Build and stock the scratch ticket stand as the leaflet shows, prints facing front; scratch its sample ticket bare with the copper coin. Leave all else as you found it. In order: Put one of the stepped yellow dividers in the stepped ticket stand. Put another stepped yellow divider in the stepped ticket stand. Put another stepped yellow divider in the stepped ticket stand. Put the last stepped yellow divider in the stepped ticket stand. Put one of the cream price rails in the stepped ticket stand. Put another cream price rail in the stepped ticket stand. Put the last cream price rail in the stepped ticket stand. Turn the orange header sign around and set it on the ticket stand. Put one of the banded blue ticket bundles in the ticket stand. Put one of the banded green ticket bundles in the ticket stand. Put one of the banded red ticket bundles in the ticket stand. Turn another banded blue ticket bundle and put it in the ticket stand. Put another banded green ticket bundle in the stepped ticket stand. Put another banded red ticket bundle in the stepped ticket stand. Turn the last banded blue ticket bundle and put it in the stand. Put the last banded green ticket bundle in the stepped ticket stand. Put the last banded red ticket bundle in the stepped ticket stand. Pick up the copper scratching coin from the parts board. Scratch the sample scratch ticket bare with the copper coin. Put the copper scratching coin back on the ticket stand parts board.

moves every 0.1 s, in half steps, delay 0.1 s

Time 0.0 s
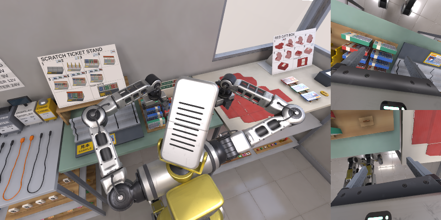C549 R571685399500600500592500539110e627643355 L483678393500600500408500461110e428628346

hold
R500496500 L500496500
R500486500e500486500 L500486500e500486500
R500472500e500470500 L500470500e500470500
R500458500e500460500 L500458500e500460500
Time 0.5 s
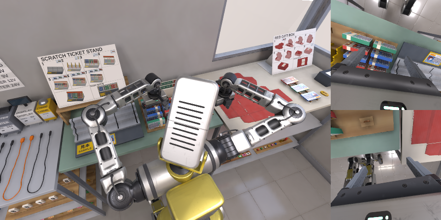C549 R571681399500600500592500539110e627640355 L483674393500600500408500461110e428624346

R500448500e499456502 L500450500e501456498
R500450500e499456502 L500450500e501456498
R500456500e500458500 L500456500e500458500
R500462500e500458500 L500460500e500458500
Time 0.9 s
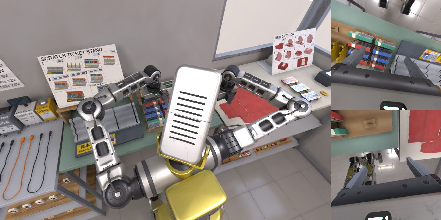C549 R571671399500600500592500539110e627630355 L483664392500600500408500461110e429615346

R500462500e500458500 L500462500e500458500
R500458500e500458500 L500460500e500458500
R500456500e500458500 L500458500e500458500
R500460500e500458500 L500458500e500460500
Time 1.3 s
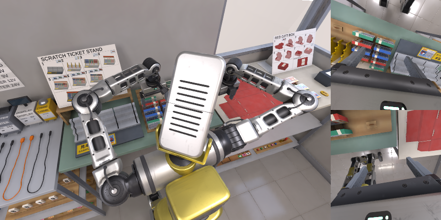C549 R571663399500600500592500539110e627623355 L483656392500600500408500461110e429608346

R500462500e500460500 L500460500e500460500
R500462500e500460500 L500462500e500460500
R500468500e502464501 L500468500e499462502
R500482500e502474501 L500482500e497474501
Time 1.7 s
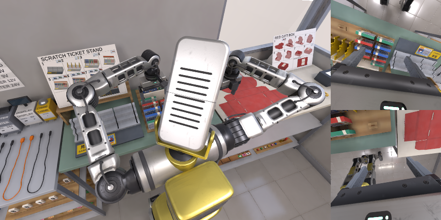C549 R571654399500600500592500539110e627614355 L483647392500600500408500461110e429599346

hold
hold
R500498500
hold
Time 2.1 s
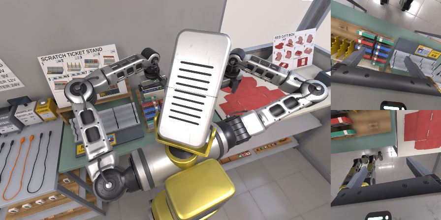C549 R571653399500600500592500539110e627611355 L483646393500600500408500461110e428596346

hold
B500500499
B500500495
B500500488
B500500480
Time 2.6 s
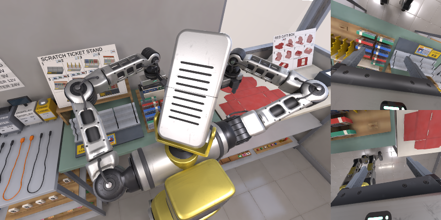C549 R572653398500600500592500539110e628611354 L484646393500600500408500461110e429596346

B500500473
B500500467
B500500462
R501500498 L502498501 B500500456
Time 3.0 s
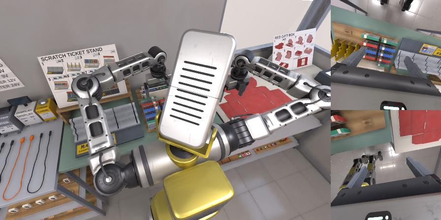C549 R581653393500600500595500530110e633611342 L493646395500600500405500470110e434596355

B500500449
L503500499 B500500443
R503500499 B500500439
B500500435
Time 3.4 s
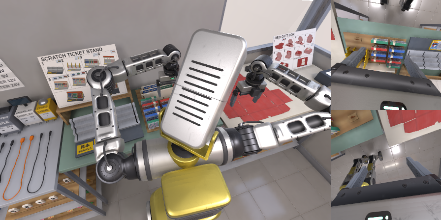C549 R593653382500600500599500517110e638611327 L507646397500600500401500483110e442596364

B500500430
B500500426
B500500423
B500500421
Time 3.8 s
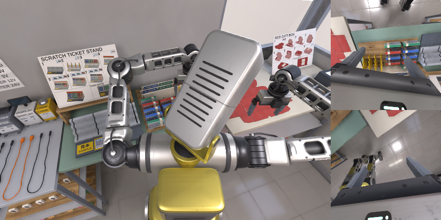C549 R612653361500600500600500493110e641611292 L531646396500600500400500507110e463596381

B500500419
B500500417
B500500416
B500500416
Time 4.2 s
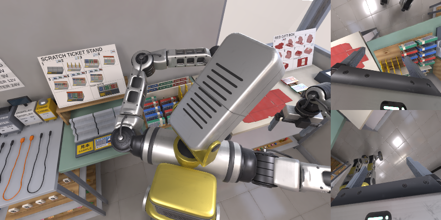C549 R623653338500600500596500472110e638611269 L552646390500600500404500528110e480596389

B500500416
B500500416
B500500417
B500500420
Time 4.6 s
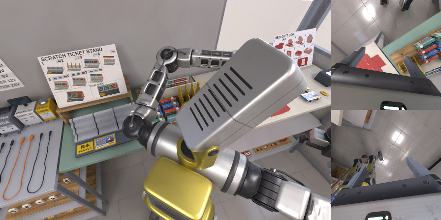C549 R630653309500600500586500448110e627611238 L574646377500600500414500552110e504596394

B500500422
B500500425
B500500428
B500500432
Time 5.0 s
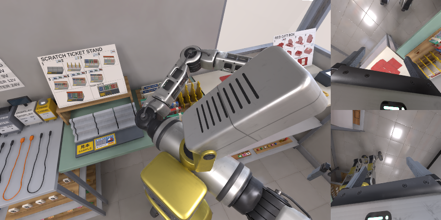C549 R630653281500600500571500429110e610611213 L591646360500600500429500571110e528596393

B500500437
B500500442
B500500447
B500500452
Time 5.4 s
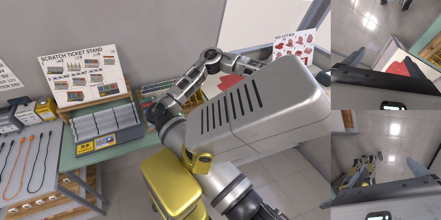C549 R625653259500600500556500417110e592611195 L602646344500600500444500583110e546596389

B500500458
B500500464
R501500503 L499500502 B500500470
B500500477
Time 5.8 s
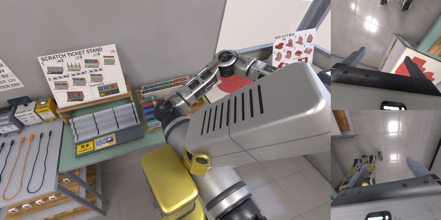C549 R619653244500600500545500410110e578611186 L608646332500600500455500590110e558596384

B500500484
L501500503 B500500491
B501500499
B503500510
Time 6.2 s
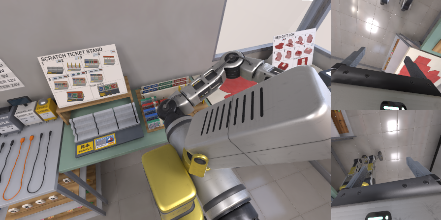C549 R616653239500600500540500408110e573611183 L609646327500600500460500592110e562596382

L500500500 B508500522
R501500503 B513500535
R502500504 L501500503 B517501547
B520501557
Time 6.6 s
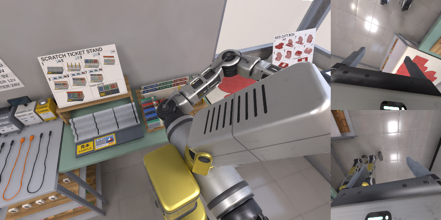C549 R622653247500600500545500411110e582611188 L610646334500600500455500589110e560596386

R501500503 B523501565
B525502571
L502502501 B527502574
B527502576
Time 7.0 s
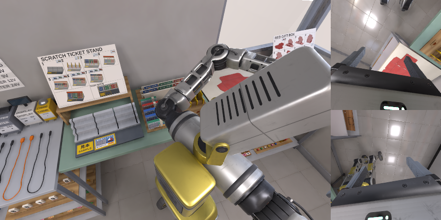C549 R638653273500600500561500421110e611611208 L609646357500600500439500579110e550596398

L499500502 B527502575
B525502572
B523501566
B521501558
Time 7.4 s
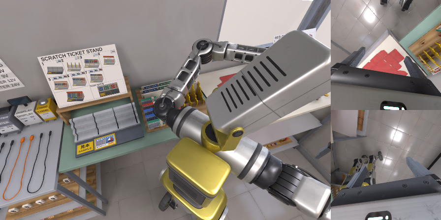C549 R650653308500600500578500437110e638611238 L604646383500600500422500563110e536596410

B518501549
L501500498 B513501538
B509500525
B504500512
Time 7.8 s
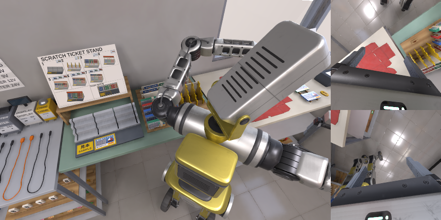C549 R654653333500600500586500449110e652611261 L596646400500600500414500551110e526596415

R500500496 L502500497
B500500501
B501500503
B502500505
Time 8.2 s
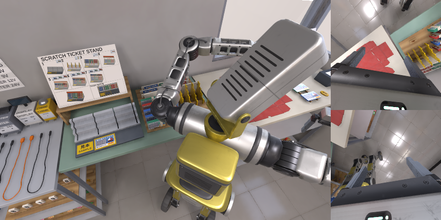C549 R654653335500600500587500451110e654611265 L595646401500600500413500549110e524596416

B503500506
B503500508
B503500509
B504500511
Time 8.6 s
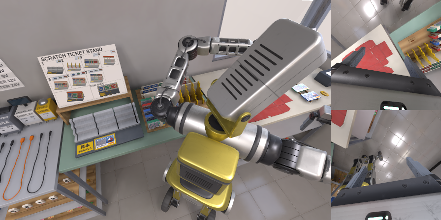C549 R654653339500600500588500453110e656611269 L594646403500600500412500547110e523596417

B504500512
B505500513
B505500513
B505500514
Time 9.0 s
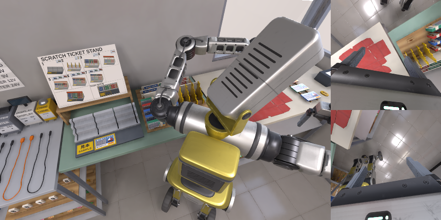C549 R654653344500600500590500456110e658611273 L592646407500600500410500544110e521596418

B505500516
B506500517
B506500517
B506500517
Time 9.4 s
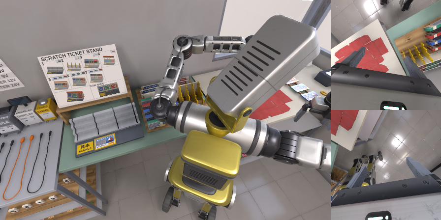C549 R654653353500600500592500461110e662611283 L588646412500600500408500539110e516596419

B506500517
B507500517
B507500518
B506500518
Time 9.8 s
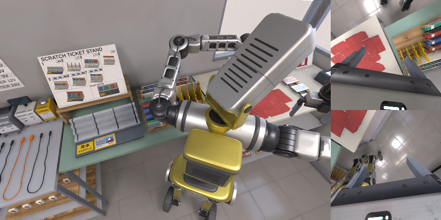C549 R653653360500600500594500465110e664611290 L585646416500600500406500535110e513596420

B506500517
B506500517
B506500516
B505500516
